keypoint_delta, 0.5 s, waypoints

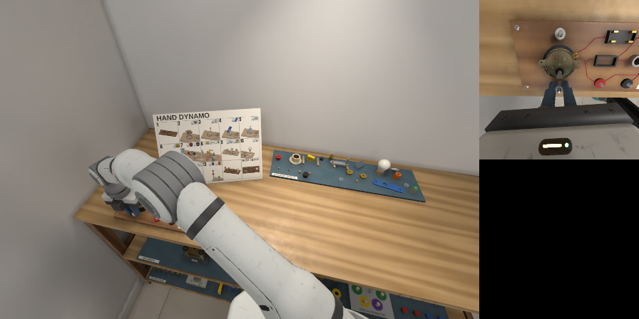R -385 690 420, 0 100 0, 99 0 -12, 14. Base. Camera 730, 0 71 71, 100 0 0

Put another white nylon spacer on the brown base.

R500506500468500504531500497
